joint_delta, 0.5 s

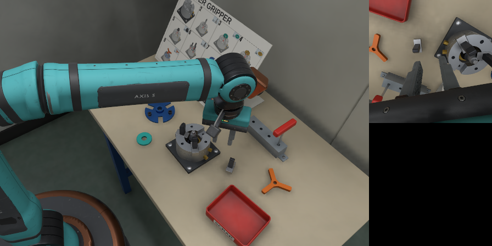R joints 11 -1 101 0 80 -61, 634 -111 143, 0 0 -100, -76 65 0, 30. Camera 324 -507 840, 27 55 -79, 90 -44 0

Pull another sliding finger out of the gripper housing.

R456444562500498350500
